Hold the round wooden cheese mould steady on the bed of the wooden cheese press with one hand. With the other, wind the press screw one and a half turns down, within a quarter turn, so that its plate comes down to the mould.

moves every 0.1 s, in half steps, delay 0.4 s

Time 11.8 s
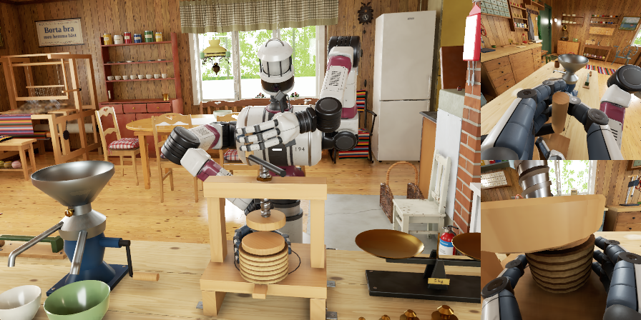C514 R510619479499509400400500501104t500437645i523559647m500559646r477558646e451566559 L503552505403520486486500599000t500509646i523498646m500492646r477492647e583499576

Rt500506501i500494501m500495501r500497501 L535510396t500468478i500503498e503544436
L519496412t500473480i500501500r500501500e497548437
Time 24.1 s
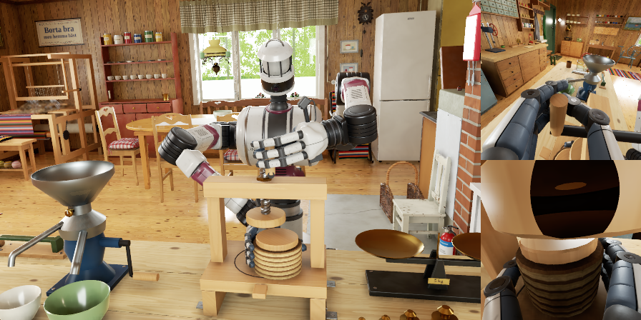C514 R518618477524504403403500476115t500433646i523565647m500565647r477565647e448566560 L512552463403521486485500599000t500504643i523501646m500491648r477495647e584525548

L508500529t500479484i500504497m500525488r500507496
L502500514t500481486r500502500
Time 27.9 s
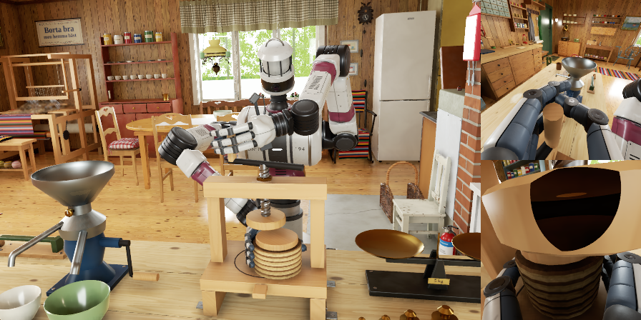C514 R518618477524504403403500476115t500433646i523566647m500566647r477565647e448566560 L486552498403520485485500599000t500501640i523505645m500489649r477499645e574505571

L589502458t500470482i500512494m500516493r500512494e545506480
L582502433t500462476i500515492m500518491r500516491e535518465
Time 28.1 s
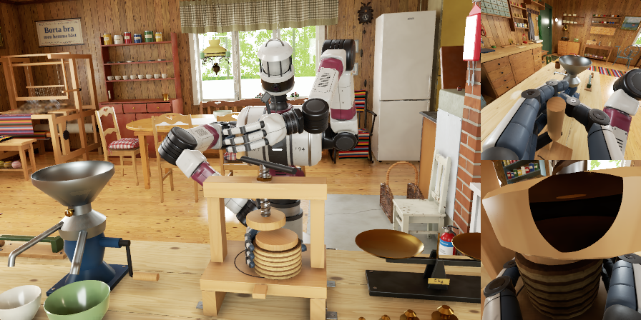C514 R518618477524504403403500476115t500433646i523566647m500566647r477565647e448566560 L494552503403520486485500599000t500503641i523502646m500490649r477497646e580501575

L570504403t500461476i500510494e525530449
L545508409t500470480m500520490r500507496e510540441
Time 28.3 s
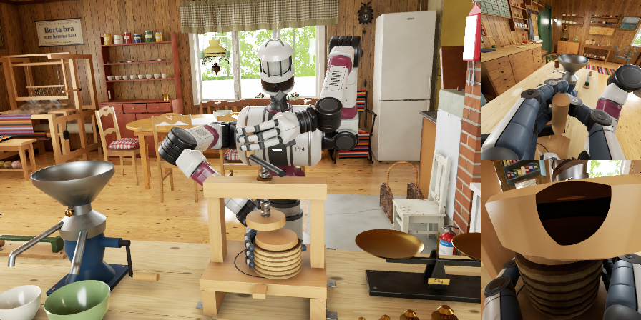C514 R518618477524504403403500476115t500433646i523566647m500566647r477565647e448567560 L503552505403520486486500599000t500509644i523502646m500492648r477496647e585499576

L528498415t500479485i500501499r500501499e500544441
L508498412t500482488m500527488r500500501e488550440
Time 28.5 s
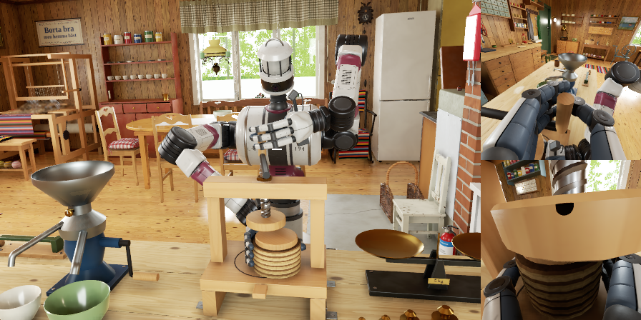C514 R518618478524503403403500476115t500433646i523566647m500566647r477565647e448566560 L512551505403520487487500599000t500512644i523507643m500498645r477499645e590499575

L489502408t500482487e479558436
L468500415t500482487m500530486e471564437
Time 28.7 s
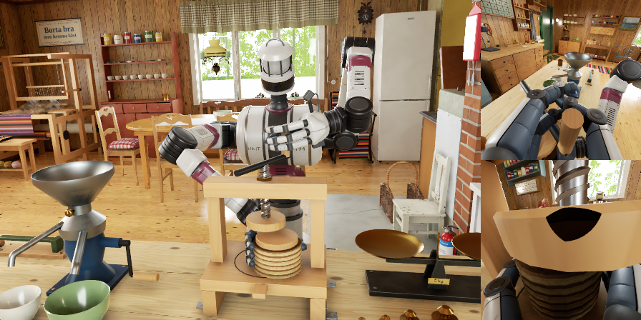C514 R519618477524503403403500476115t500433646i523566647m500566647r477566647e448566560 L520552494403521486486500599000t500496639i523515639m500489649r477511639e593502570

L450500424m500531486e461566446
L436500436t500483488i500498501m500530487r500499500
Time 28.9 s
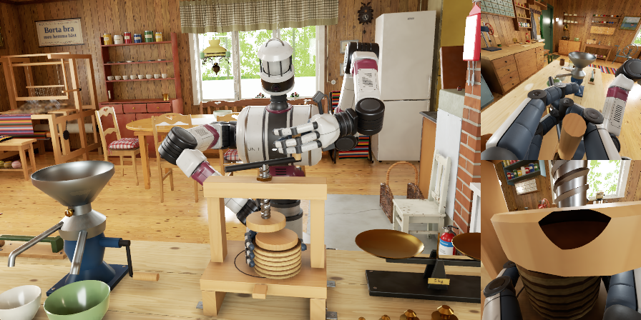C514 R518618477524503403403500476115t500433646i523566647m500566647r477566647e448566560 L523552486403521486486500599000t500492638i523516638m500485649r477513638e594506564

L424500449t500488492i500496503m500527489r500496502
L416498468t500493495i500493504m500524491r500494503
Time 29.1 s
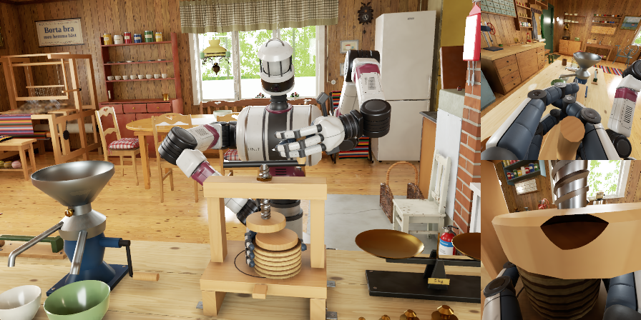C514 R518618477524503403403500476115t500433646i523566647m500566647r477566647e448566560 L523552476403521487486500599000t500493639i523516638m500483650r477512639e591513557

L411498487t500499498i500492505m500520493r500492504
L410498507t500513504i500485506m500511496r500487506
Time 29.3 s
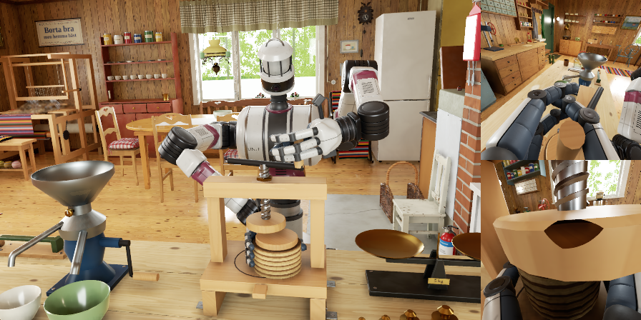C514 R518618477524503403403500476115t500433646i523566647m500566647r477566647e448566560 L518552468403521487487500599000t500492639i523516638m500483650r477512639e587520551

L409500528t500513504i500486505m500510497
L421498545e455470532
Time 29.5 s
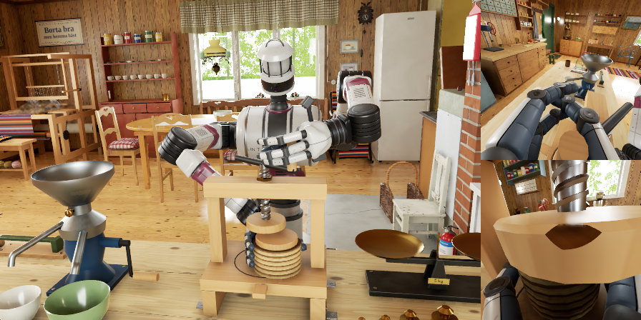C514 R518618477524503403403500476115t500433646i523566647m500566647r477566647e448566560 L510552462403521487487500599000t500492640i523515639m500483651r477511639e582527546

Re502500500 L432498563t500501501i500501501m500509497r500499501e466450544
L443498589t500496499e481420564
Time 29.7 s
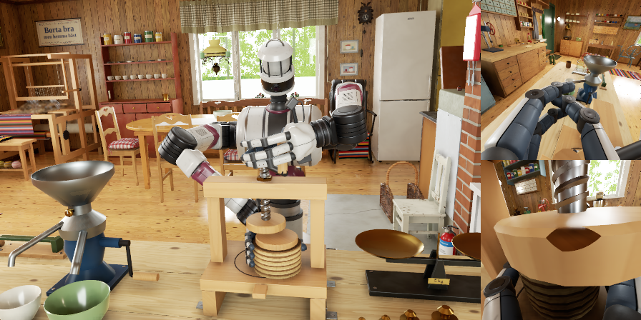C514 R518618477524503403403500476115t500433646i523566647m500566647r477566647e448566560 L501552460403521487487500599000t500494641i523510641m500484650r477507642e577532544

L466486594t500484491i500510496m500512495r500509496e496406572
L484500583t500489494i500505497m500509496r500506497
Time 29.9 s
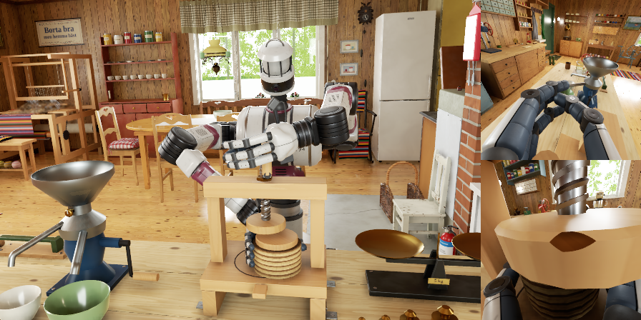C514 R518618477524503403403500476115t500433646i523566647m500566647r477566647e448566560 L492552462403521486486500599000t500500642i523501645m500488649r477499645e572533546

L498504568t500497499i500499501m500506498r500501500
L504498555t500499500i500497502m500506498r500497502
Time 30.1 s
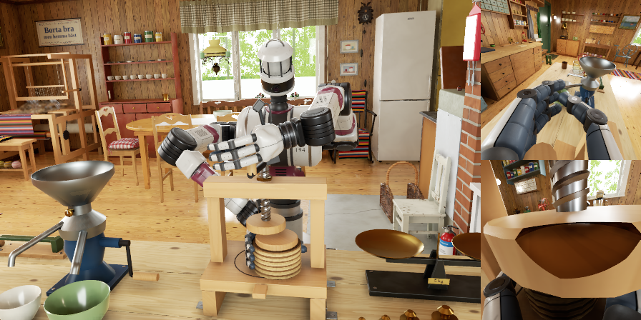C514 R518619476524504403403500476115t500433646i523566647m500566647r477566647e448566560 L484554467403522491490499600000t500506645i523498646m500491649r477496647e568531548

L509500538t500499499r500498501
L507500519
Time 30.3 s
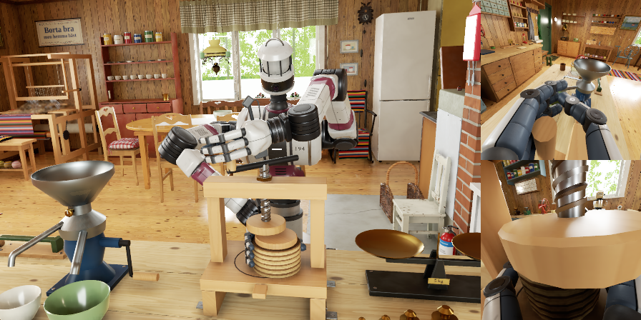C514 R518618477524503403403500476115t500433646i523566647m500566647r477566647e448566560 L480551477403521488487500599000t500503644i523502646m500491649r477498646e567521555

L505500509t500498498i500499500
Lt500498499
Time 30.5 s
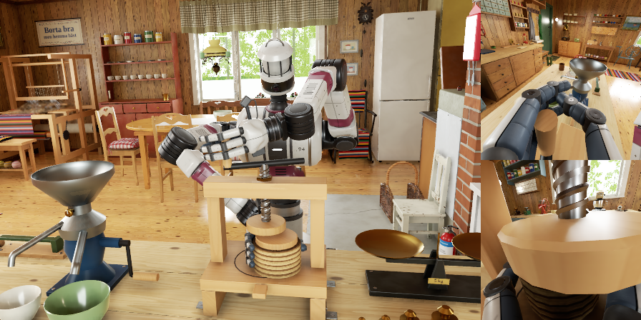C514 R518618477524504403403500476115t500433646i523566647m500566647r477566647e448566560 L479552485403521486486500599000t500502643i523505644m500490649r477500645e569515561

Lt500498499
Lm500505498
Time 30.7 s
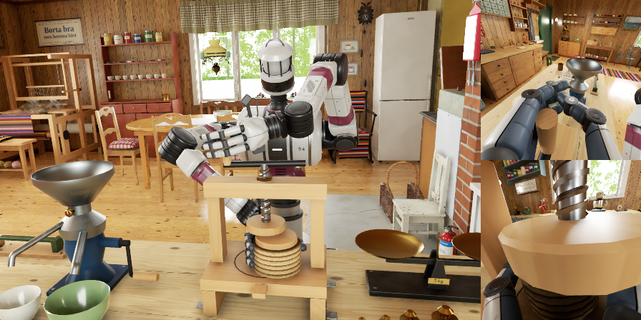C514 R518618477524503403403500476115t500433646i523566647m500566647r477566647e448566560 L480552489403521486486500599000t500503644i523503646m500490649r477497646e570511564

hold
L500500500
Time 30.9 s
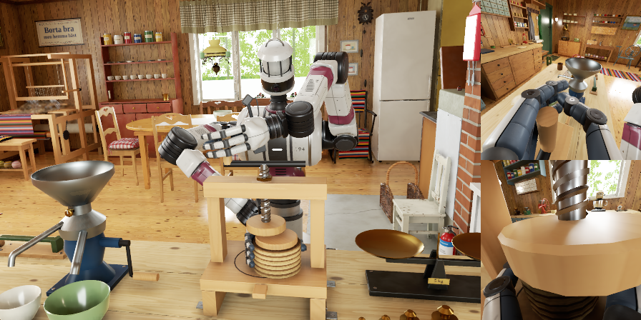C514 R518618477524504403403500476115t500433646i523566647m500566647r477566647e448566560 L480552490403521486486500599000t500503644i523502646m500490649r477497646e570511564

Lt500498499
hold
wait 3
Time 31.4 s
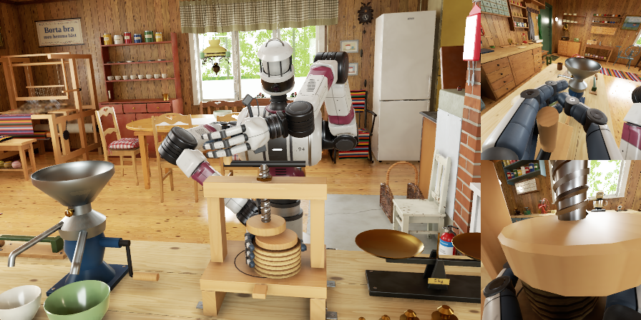C514 R518618477524504403403500476115t500433646i523566647m500566647r477566647e448566560 L480552490403521486486500599000t500504643i523502646m500490648r477497646e570511564

Lt500498499m500504498
hold
hold
Lt500499498
hold
Lt500499499
hold
hold
Lt500498499
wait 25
Rt500508502i500497501m500497501r500496501 L500494498
Rt500503500i500499500m500499500r500499500 L499488496t500508501i500490502m500495500r500492501
Rt500499500i500501500m500501500r500501500 L499478494t500525503i500477503m500480501r500478502
R500500502t500498500i500502500m500502500r500502500 L499472494t500534501i500466501m500475500r500473501
R496500514t500497500i500504500m500504500r500503500 L499462494t500530500m500478499r500473500e493496507
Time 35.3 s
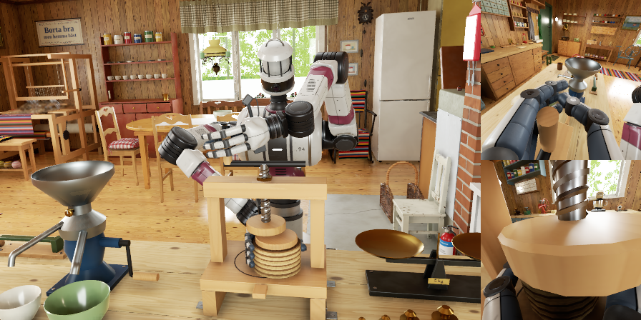C514 R518618477524504403403500476115t500433646i523566647m500566647r477566647e448566560 L480552490403521486486500599000t500504643i523502646m500491648r477497646e570511564

R494498529t500496500i500504500m500504500r500504500 L499456496i500480498m500485498r500482499e492494511
R488496553t500494500i500504500m500505500r500505500 L498450498t500509499e494492513
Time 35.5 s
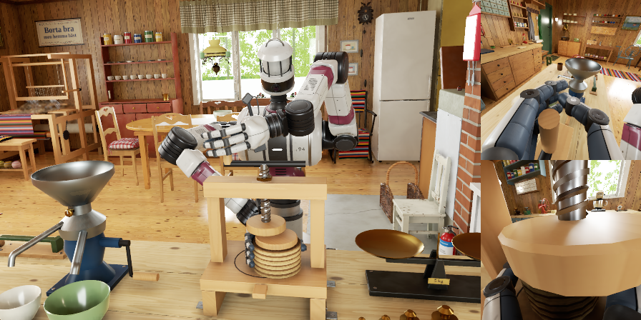C514 R518618477524504403403500476116t500433645i523566647m500566647r477566647e448566560 L480551490403521486486500599000t500506643i523500646m500490648r477496646e570511564

R484496572i500503500r500504500 L500448500m500496499
R480492586i500502500 L500448500t500501500i500498500
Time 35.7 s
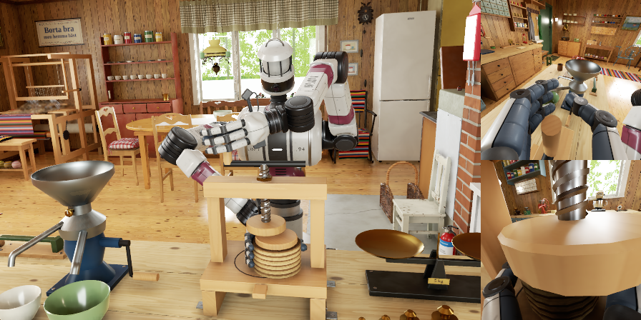C514 R518618477524504403403500476118t500431645i523567647m500567647r477567647e448566560 L480548489403521486486500599030t500523646i523482648m500475649r477480648e570511565

R477488592 L500448500
R477480594 L500448500m500501500
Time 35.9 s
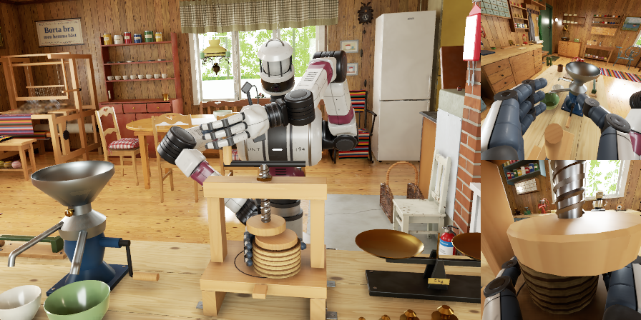C514 R518618480524504403403500476123t500429645i523570647m500570647r477570647e447566560 L480543488403521486486500599055t500538645i523467647m500465648r477466647e569510566

R479472594 L500450500t500499500
R479466588 L500456500
